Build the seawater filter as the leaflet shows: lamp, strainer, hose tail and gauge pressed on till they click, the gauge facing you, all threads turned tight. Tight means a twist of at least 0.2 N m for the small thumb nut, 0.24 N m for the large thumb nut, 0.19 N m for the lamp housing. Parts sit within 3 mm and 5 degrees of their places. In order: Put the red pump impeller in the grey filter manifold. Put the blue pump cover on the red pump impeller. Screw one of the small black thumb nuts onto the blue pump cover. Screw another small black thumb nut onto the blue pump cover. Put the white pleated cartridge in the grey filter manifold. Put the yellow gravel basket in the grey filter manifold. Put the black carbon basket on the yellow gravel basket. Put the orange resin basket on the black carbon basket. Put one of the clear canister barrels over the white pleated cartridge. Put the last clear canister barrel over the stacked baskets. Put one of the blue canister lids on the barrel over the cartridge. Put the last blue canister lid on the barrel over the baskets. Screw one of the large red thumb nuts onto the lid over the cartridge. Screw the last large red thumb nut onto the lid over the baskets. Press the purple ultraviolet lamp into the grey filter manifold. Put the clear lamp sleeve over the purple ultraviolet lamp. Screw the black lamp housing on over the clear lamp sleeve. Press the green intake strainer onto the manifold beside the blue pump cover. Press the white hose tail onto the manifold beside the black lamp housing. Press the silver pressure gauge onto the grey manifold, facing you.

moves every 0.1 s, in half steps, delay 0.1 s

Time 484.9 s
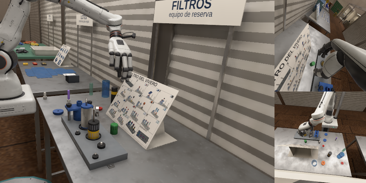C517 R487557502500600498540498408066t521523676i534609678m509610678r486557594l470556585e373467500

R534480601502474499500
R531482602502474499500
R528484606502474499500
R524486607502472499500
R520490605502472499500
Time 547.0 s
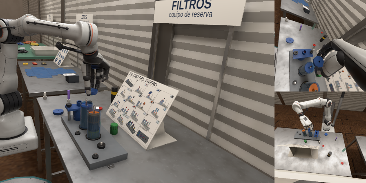C517 R452573477501600501513499599049t521531676i534600678m509601678r486561579l469560572e357514483

hold
hold
R498498499498500499500
hold
hold
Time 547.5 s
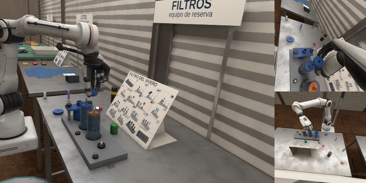C517 R452573476501600500513500599049t521531676i534600678m509601678r486561579l469560572e358515482

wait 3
R497500503
hold
hold
R500498500t503518497m500491497
hold
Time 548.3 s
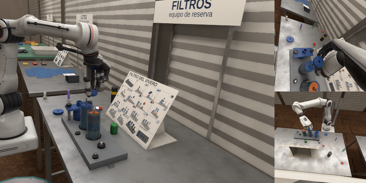C517 R452573476501600500513500599049t521531676i534600678m509601678r486561579l469560572e358515483

R498498499
R495500496
R491500495
R489502495
R490502493
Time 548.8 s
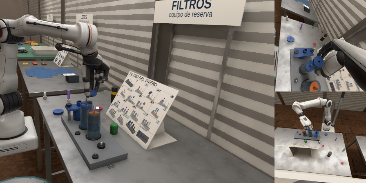C517 R451574475501600500513500599049t523531677i534600678m509601677r486561579l469560572e357514483

R491500493
R491500493
R489502495
R489502495
R490500493
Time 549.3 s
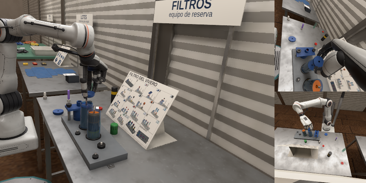C517 R449575473501600500513500599049t523531677i534600678m509601677r486561579l469560572e356514483

R491500493
R491502493
R491502495
R494504498t500518496
R499506502
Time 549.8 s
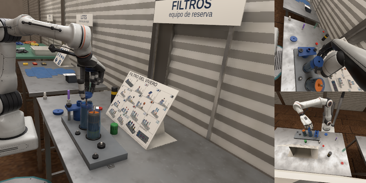C517 R446575472501600500513500599049t523531677i534600678m509601677r486561579l469560572e355514483

R501506502
R501504502
R499504502
hold
R500504500
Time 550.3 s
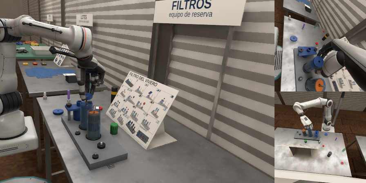C517 R447577472500600500513500599049t522531676i534600678m509601677r486561579l469560572e355514483

R498506499
R498508499
R498508499
R499510502
R499510502
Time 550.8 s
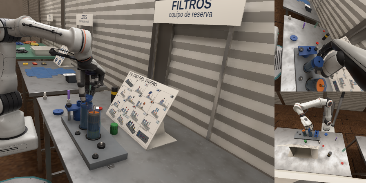C517 R447579472501600500513500599049t522531676i534600678m509601677r486561579l469560572e355514483

R498510499
R498510499
R498508501
R499508502
R500510500
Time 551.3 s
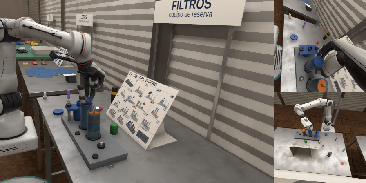C517 R447582472501600500513500599049t521531676i534600678m509601677r486561579l469560572e355514483

R500510500
R498510501
R498508501
R498504499499500498500
Rt503519497
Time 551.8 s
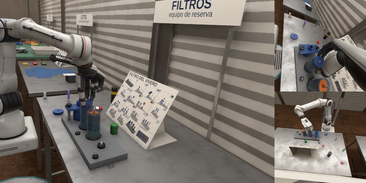C517 R447585472501600500513500599049t521531676i534600678m509601677r486561579l469560572e355514483

hold
hold
R500500500
hold
hold
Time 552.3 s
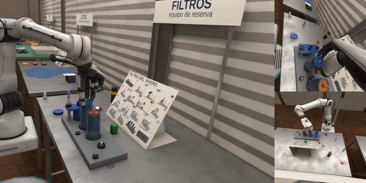C517 R447584472501600499513501599049t522531677i534600678m509601677r486561579l469560572e354514483

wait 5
Rt501513498i499493499m500494499
Rt500504500i500498500m500498500
Rt500499500i500501500m500501500
Rt500499500i500501500m500501500
R500500500t500498500i500502500m500502500
Rt500498500i500502500m500502500
Rt500494500i500507500m500507500r500499502l500499502
Rt500493500i500509500m500508500r501498506l500498505
Rr501495507l501496506
Rr500498508l501498507
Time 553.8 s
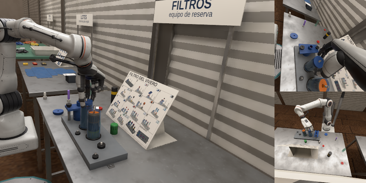C517 R447585472501600499513501599066t522522677i534610678m509610678r487559583l469558576e355514483

Rl500500505
Rr499501505l500501504
Ri499500500r499500503l501500502
Rr500500503l501500502
Rr500499502l501499501
Rl500499501
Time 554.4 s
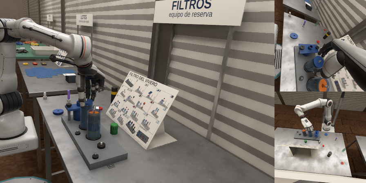C517 R447585472501600499513501599070t522521677i533612678m509612678r486558592l470556583e355514483

Rl500499501
R498494501
R498474501
R490458505
R465468529500494500500
R441486554501486502500t500498500i500503500m500503500
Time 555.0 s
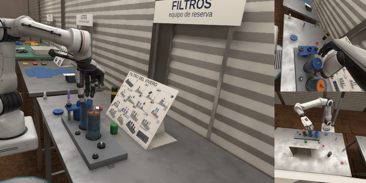C517 R446579473502600499512501599070t522521677i533612678m509612678r486557593l469555584e353514484

R426502568499482502500
R422512569499478502500
R421516571501474502500
R423518572503472503500
R423522572503470503500
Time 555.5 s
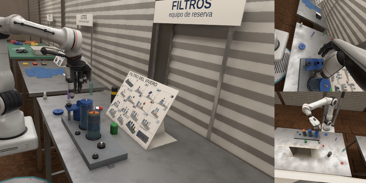C517 R426581491502600499492501600074t522519677i533614678m509614678r486557593l469555584e337513491

R424526568501470502500
R424532568501470504500
R427540565503472505500
R432554562503472505500
R440564556503474503500
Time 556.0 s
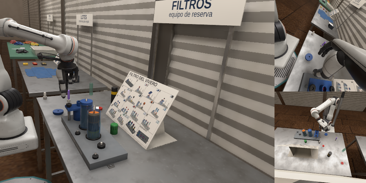C517 R407588508501600499468502595074t522519677i533614678m509615678r486557593l469555584e321515493

R452572545503476503500
R464574531503480503500
R478568519504486501500
R489558509504490501500
R495544505502494501500
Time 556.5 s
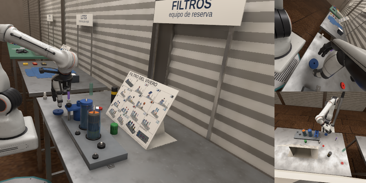C517 R396609519500600499449501586074t522519677i533615678m509615678r486557593l469555584e318515489

R498528501502496501500
R498514499
hold
hold
hold
hold
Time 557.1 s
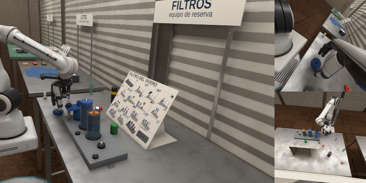C517 R395614519499600500446500584074t522519677i533615678m509615678r486557593l469555584e321515489

hold
hold
R502500499
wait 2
R500502500
R500518500501500498500
R500534500t500502500i500498500m500498500
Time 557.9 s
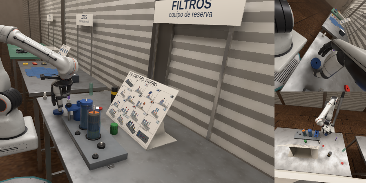C517 R395614519499600500447500585074t522519677i533615678m509615678r486557593l469555584e322515489

R501536498t500505500l501500500
R501528498t500502500
hold
R500502500
hold
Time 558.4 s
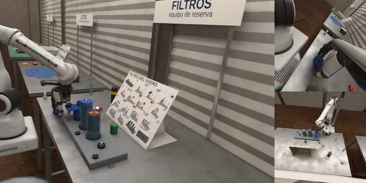C517 R395622519500600500447500584070t522522677i533613678m509613678r486557593l470555584e325514489

R500500500t500502500i500497500m500497500
Rt500504500i500495500m500495500
Rt500504500m500495500
Rt500504500i500495500m500495500
Rt499504500i500495500m500495500
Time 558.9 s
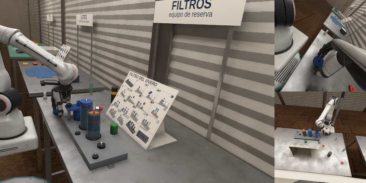C517 R395622519500600500446500584062t522525677i533608678m509608678r486557593l470555584e325514489

Rt499504500i500495500m500495500
Rt500505500i500495500m500495500
Rt500505500i500495500m500495500
Rt500500499i500495500m500495500
Rt500505499i500498500m500499500
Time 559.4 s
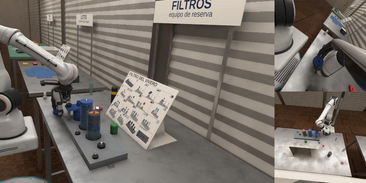C517 R395622519500600500446500584051t521529677i533601678m509601678r486557593l470555584e325514489

Rt501513498i500496499m500496499r500501497l500501497
Rt502521496i499494498m500494497r500500496l501500496
Rt502520496i499492498m500492497r500500496l501501496
Rt501520496i499489498m500490497r500500496l501501496
Rt501519496r500500496
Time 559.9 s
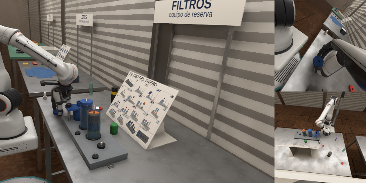C517 R395622519500600500446500584048t522532676i534602678m509601678r486557589l470556580e325514489

Rr500501496l500501497
Rr500501496l500501497
R501496498
R503474497498502499500r500501496l500501497
R510448495498504499500
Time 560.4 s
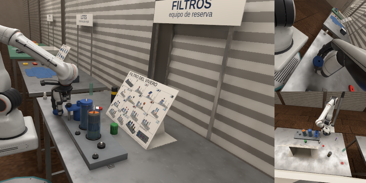C517 R395621519500600500447500585048t521532676i534601678m509600678r486558584l470558576e325514489

R525428484500508500500r499501497l500501497
R546422471500514500500
R561422461499518502500r499502498
R569426455499520502500
R572432452499524502500
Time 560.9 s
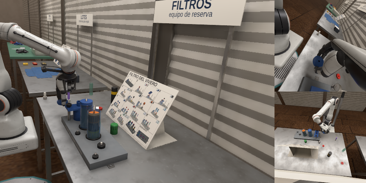C517 R406601512501600500457500590048t521532676i534601678m509600678r486560580l469559572e324514491

R574434451498526501500
R576438451498526499500
R577440449498526499500
R576442447498528499500
R577444443496528499500
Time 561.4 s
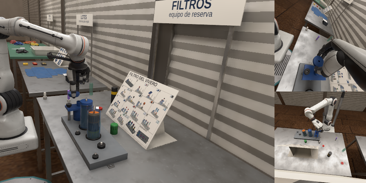C517 R426584499499600501480499598048t521532676i534601678m509600678r486560579l469559572e337513491

R575448440496528499500
R576450437499528498500
R573458434499528498500
R575464428499528498500
R571474420499526498500
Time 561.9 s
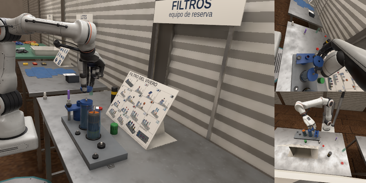C517 R446570482499600500507500600048t521532676i534601678m509600678r486560579l469559572e353513486

R566484415497522497500
R560496415497520497500
R552506419499518498500
R543516431499514498500
R533522449497510497500
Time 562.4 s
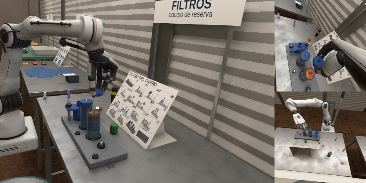C517 R463568460499600501526500597048t521532676i534601678m509600678r486560579l469559572e369518475

R521524469497506497500
R509522484499504498500
R502514494
hold
hold
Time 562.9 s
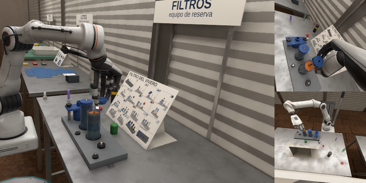C517 R467574454499600500530500595048t521532676i534601678m509600678r486560579l469559572e373521471

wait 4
R498498501
hold
hold
R498498501
R494498500
R490500497
R489500495
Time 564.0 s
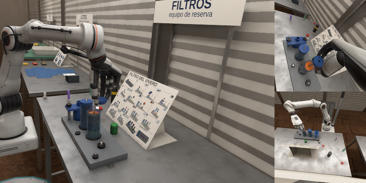C517 R466574454500600500530500595048t521532676i534601678m509600678r486560579l469559572e373521472

R489500495
R490500497
R490500497
R490500497t502519496r500501500
R488500497
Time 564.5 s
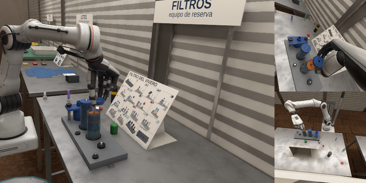C517 R464574452500600500530500595048t521532676i534601678m509600678r486560579l469559572e371520472

R488500497
R491498495
R491498495
R490500497
R488500497
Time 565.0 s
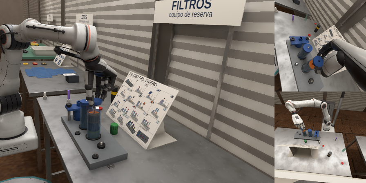C517 R462574451500600500530500595048t522532677i534601678m509600678r486561580l469559572e370519472

R490500497
R494502498
R499506502
R501506502
R501506504
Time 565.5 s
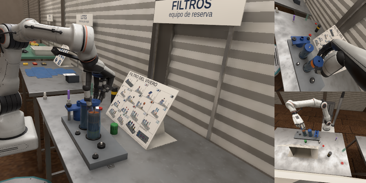C517 R460576450500600500530500595048t522532677i534601678m509600678r486561580l469559572e369519472

hold
R499502502
R498502501
R498506501i498488497
R498508499
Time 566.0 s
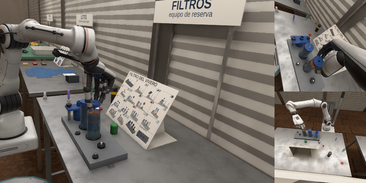C517 R461577450500600500530500595048t522532677i534601678m509600678r486561580l469559572e369519472

R498510499
R498510501
R498508501
R498508501
R498510501
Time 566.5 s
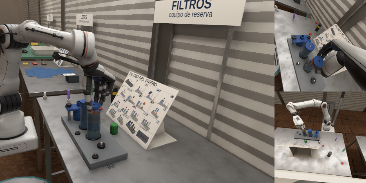C517 R460580450500600500530500595047t522531677i534601678m509600678r486561580l469559572e369519472

R498510501
R498508501
R498508499
R498510499
R498510501
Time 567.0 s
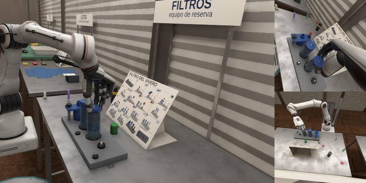C517 R461583450500600500530500595048t522531677i534601678m509600678r486561580l469559572e369519472

R498508501
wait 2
R498502499t502515498i499492499m500493498
Rt500505499i500497499m500498499
Rt500499500i500501500m500501500
Rt500499500i500501500m500501500
Rt500498500i500502500m500502500
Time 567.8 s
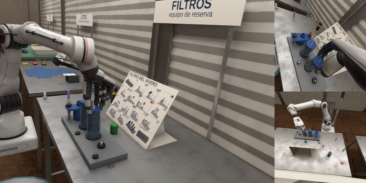C517 R461584450500600500530500595050t521530677i534602678m509601678r486561580l469559572e369519472

R498500501t500498500i500502500m500502500
Rt500494500i500505500m500506500r500499502l500499502
Rt500492500i500510500m500511500r500498506
Ri500507500m500509500r500498505l501497507
Rt500497500m500504500r500498509l501498504
Rl502497505
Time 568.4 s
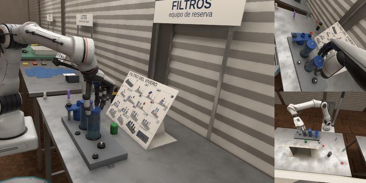C517 R460585450500600500530500595069t521522677i534612678m509612678r486559584l469558575e369519472

Rm500499500r500499507l501498504
Rr500500503
Rr500500503l500500503
hold
Rl500501502
hold
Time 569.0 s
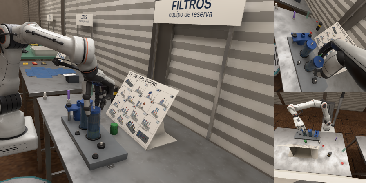C517 R460585450500600500530500595069t521521677i534612678m509612678r486557594l470555584e369519472

R499496502
R499476502
R499452504
R496436522
R493438546500502500500t500503500i500497500m500497500
R491460574t500505500i500495500m500495500
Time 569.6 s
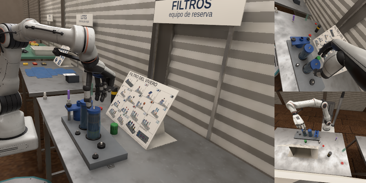C517 R460574454500600500530500595069t521521677i534612678m509612678r486557594l470555584e368519473

R490488595500504500500t500505500i500495500
R487510602500504500500t500505500i500495500m500495500
R488516601500504500500t500504500i500495500m500495500
R488520601502506501500t500504500i500496500
R488522601502506499500t500502500i500499500m500499500
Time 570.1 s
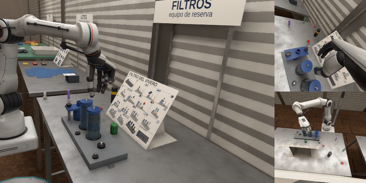C517 R458574479499600499534502594054t521528677i534604678m509604678r486557594l470555584e357514483

R488522601503506497500t500508498i499497499m500497499r500500497l501501498
R488520601t500501500i500499500m500499500r500500499l501500501
R488520601502504499500t500507499i500496500m500496499r500500498l500500499
R488522601502506499500t500497501i500501501m500501501r500500501l500500502
R488522601502506499500r500500501l500500501
